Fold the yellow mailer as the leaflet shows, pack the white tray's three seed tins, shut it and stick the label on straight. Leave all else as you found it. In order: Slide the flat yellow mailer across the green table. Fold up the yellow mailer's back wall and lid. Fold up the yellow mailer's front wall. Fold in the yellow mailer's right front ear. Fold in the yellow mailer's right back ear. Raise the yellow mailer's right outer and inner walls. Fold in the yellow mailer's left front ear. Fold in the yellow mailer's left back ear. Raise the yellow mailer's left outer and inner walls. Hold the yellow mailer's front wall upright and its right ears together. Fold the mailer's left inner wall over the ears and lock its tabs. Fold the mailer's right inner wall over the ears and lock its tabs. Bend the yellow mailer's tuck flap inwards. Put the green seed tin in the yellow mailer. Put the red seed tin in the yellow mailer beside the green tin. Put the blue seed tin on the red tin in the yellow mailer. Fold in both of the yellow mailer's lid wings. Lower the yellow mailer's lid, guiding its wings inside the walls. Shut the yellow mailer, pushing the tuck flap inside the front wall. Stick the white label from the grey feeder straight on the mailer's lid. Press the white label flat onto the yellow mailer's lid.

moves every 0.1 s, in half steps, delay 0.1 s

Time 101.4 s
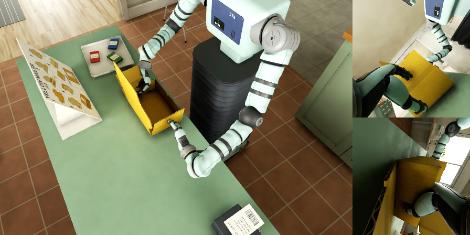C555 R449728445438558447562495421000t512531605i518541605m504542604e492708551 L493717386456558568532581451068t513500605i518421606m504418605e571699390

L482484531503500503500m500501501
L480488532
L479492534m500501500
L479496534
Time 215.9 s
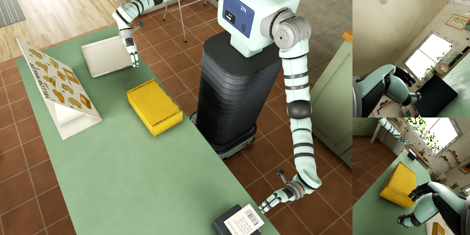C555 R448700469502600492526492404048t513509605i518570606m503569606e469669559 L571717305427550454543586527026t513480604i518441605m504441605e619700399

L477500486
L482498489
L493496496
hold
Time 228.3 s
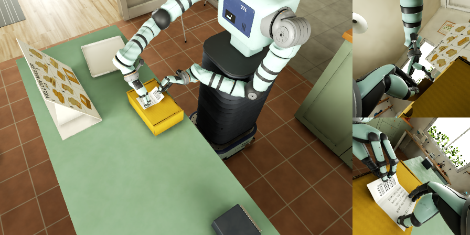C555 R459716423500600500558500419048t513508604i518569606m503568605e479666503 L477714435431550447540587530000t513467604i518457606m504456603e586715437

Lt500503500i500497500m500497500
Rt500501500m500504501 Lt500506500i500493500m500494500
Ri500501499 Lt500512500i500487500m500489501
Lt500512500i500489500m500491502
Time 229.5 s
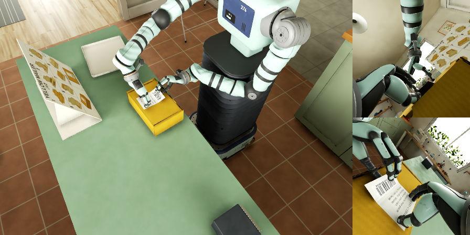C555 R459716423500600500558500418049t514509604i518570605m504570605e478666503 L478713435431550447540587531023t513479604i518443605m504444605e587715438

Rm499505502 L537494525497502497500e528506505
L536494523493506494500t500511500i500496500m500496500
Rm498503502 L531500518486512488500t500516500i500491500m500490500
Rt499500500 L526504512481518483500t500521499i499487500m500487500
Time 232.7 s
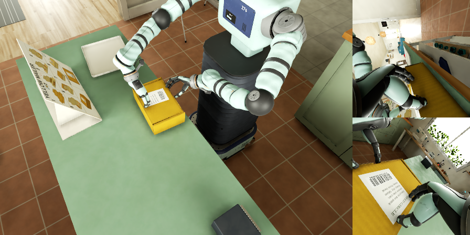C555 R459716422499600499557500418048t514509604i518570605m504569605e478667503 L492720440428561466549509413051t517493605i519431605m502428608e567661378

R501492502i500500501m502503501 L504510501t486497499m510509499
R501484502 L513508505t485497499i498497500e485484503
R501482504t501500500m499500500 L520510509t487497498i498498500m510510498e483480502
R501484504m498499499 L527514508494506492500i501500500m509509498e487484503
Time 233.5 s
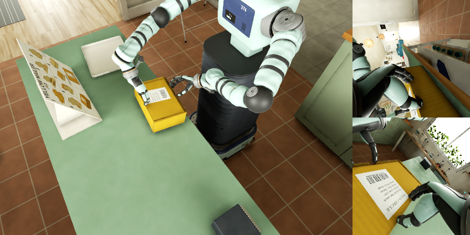C555 R459712423499600499557500418049t514508604i518570606m504570605e477665504 L497721441429562468544504410047t507487603i518430605m496424606e565655378

R499504498500500498500 L500544475490516483500t496503500m514516497e476468505
Rt498501500 L488542472491512486500t505506502m515508499e477478509
R495502497 L497500497500500500500t507506502i500501500m513500500e500500500
Rm500501500 L498500500t508502502i500504500m512502501e502504499
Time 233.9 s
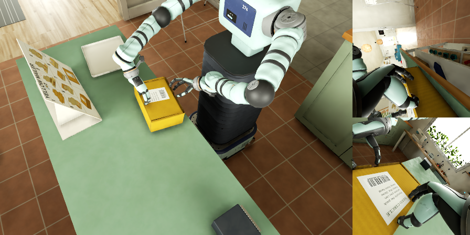C555 R459712423500600499557499418048t512508604i518570606m503569605e478665504 L497721439428562469542504410050t507487604i518430605m497419604e565652377

Lt505492500i500507500m507504501
Rt501500500 Lt503489498i500508499
Rm501501500 Lt502492499i500506499m506507501
Lt501509500i500495500m504510501
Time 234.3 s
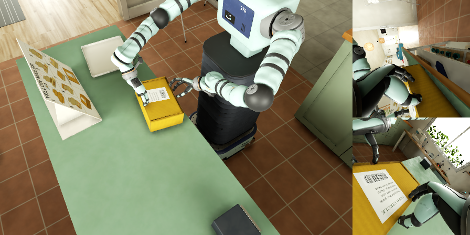C555 R459712422500600499557500418048t512509604i518570606m503570605e477665504 L496721439427562470541504409038t513479603i518438605m498419604e565652377

Lm505511501
Lt500511501m505512501
Li500497500m506514501
L501506496497500495500m507514500
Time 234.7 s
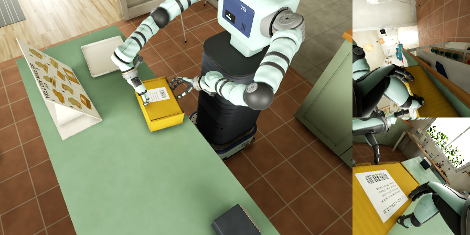C555 R459712423500600499557499418048t513509604i518570606m504570605e477665504 L496721440427562470541504409051t513490604i518431605m497422605e565652377

L499502496t500501500m507515500e485482505
L498502493m507517499e480476507
L498502493m506517499e482478506
L499500494m506517499e484480506
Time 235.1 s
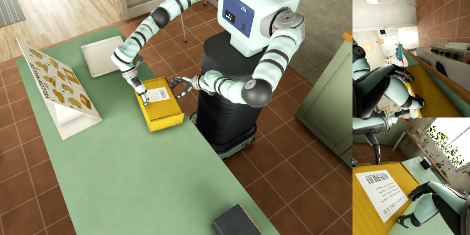C555 R459712423500600499557499418048t513509604i518570606m504570605e477665504 L495720439428562470540503409049t513491604i518430605m501429605e562648378

L499498494e486480505
L499494494m505513498e486478507
L503490497m504508498e486476507
R504498501 L504484501m503505499
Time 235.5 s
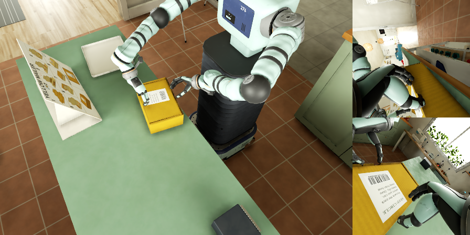C555 R458712422500600499557499418048t513509604i518570606m504570605e477665504 L495718438429563470541502409043t514491604i519431605m506439605e560643379

L501480504t499500500
L501478504i498498500m501502499
L503480503m500500499
Lt498500500m500499499
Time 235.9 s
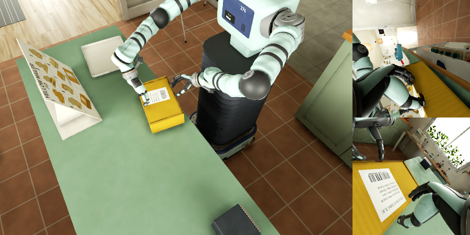C555 R459712422500600499557500418048t513509604i518570606m504570605e477665504 L495714439429563469541502409043t513491604i519431605m507440604e559639379

Lt499500500i498499500m499495500
Li499500500m498493501
Lm498493501
Lm498494501
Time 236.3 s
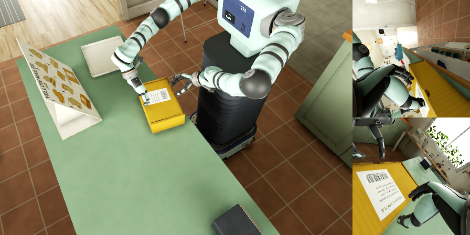C555 R459712422500600499557499418048t513509604i518570606m504570605e477665504 L495714438429563469541502409047t512491604i517430605m505434605e559639379

hold
L501498504
L499498506
hold
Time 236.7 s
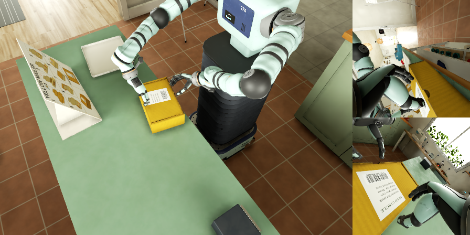C555 R459712422500600499557500418048t513509604i518570606m504570605e477665504 L495714439429563469541502409048t512491604i517430605m504430605e559639379

hold
hold
L524496510
L545498517
L545504517500504500500t501500500
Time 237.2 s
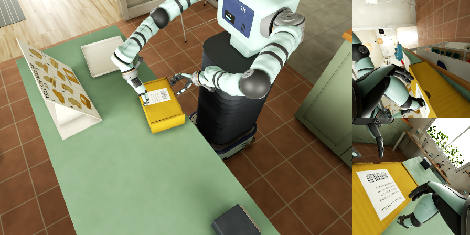C555 R459712422500600499557499418048t513509604i518570606m504570605e477665504 L498714440429563469541502409049t512491604i517430605m504430605e560639379

L534514514499508498500
L521530507497512495500
L510540502497514495500
L500542498497516495500
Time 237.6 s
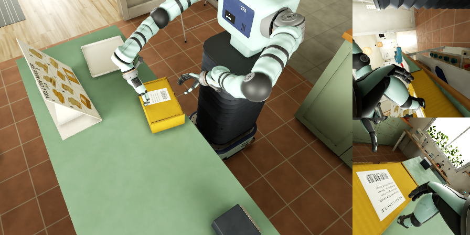C555 R459712422500600499557499418048t513509604i518570606m504570605e477665504 L505719442428564474534500406048t513491604i517430605m504430605e561643378

L493538496497514495500
L485528494499508498500e501522502
L481520493500504500500
L487510495500502500500
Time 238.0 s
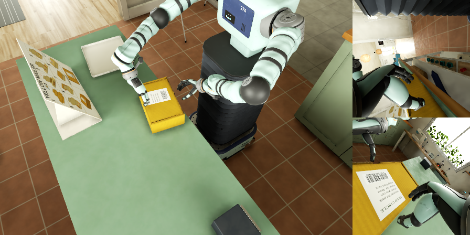C555 R459712422500600499557499418048t513509604i518570606m504570605e477665504 L502727441428566479526498404048t513491604i517430605m504430605e561648379

hold
hold
L501496502
L500496502
L494498501
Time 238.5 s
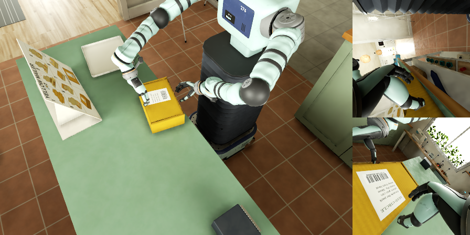C555 R459712422500600499557499418048t513509604i518570606m504570605e477665504 L500728441428566479526498403048t513491604i517430605m504430605e561648379

L486498499500498500500
L482496498500496500500
L482496498498496500500
L482498498498494500500
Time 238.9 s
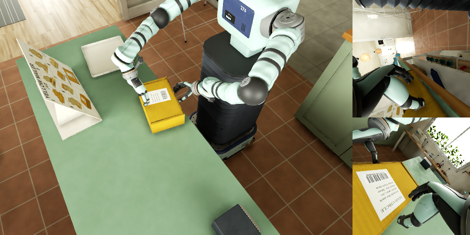C555 R459712422500600499557500418048t513509604i518570606m504570605e477665504 L497728440428566477528497404048t513491604i517430605m504430605e559647380

R501494504500502502500 L482498498500492500500
R501494504500504500500 L482498500500492502500
R501496504500504500500 L482498500500494502500
R501494506500506500500 L482498498500494500500
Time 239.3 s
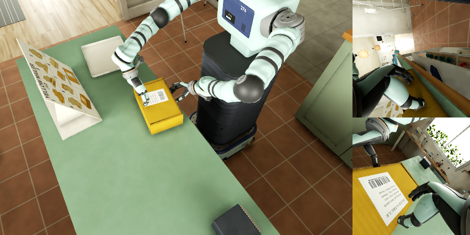C555 R459712423500600499555500417048t513509604i518570606m504570605e477666505 L492728439429565473533497406049t513491604i517430605m504430605e556647382

R501492506500508500500 L482496498500492500500
R499492506500510500500 L482496500500492500500
R499492506500510500500 L484498500500492500500
R501494506 L492498500
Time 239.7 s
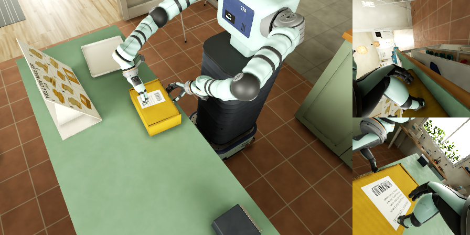C555 R458711424500600500549500413048t513509604i518570606m504570605e475667508 L488728438431566469539497408049t513491604i517430605m504430605e553647384

Lm499500500
L500496500
hold
hold
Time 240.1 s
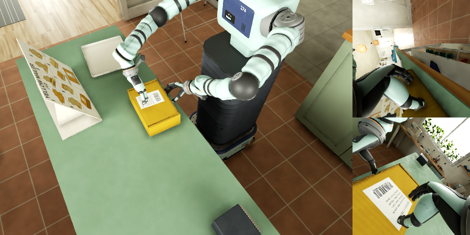C555 R458711424500600500549500413048t513509604i518570606m504570605e475667509 L488728438431566469539497408049t513491604i517430605m503430605e553647384

hold
R498508500500502500500
R494522499500504500500
R496526501
R501520502 Lm501500500
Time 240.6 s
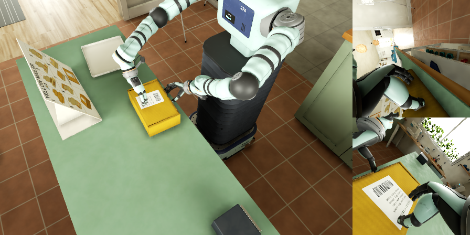C555 R457714423500600500548500412048t513509604i518570606m504570605e476668507 L488728438431566469539497408049t513491604i517430605m503430605e553647384

R516510510
R530506520
R536506523
R538506521
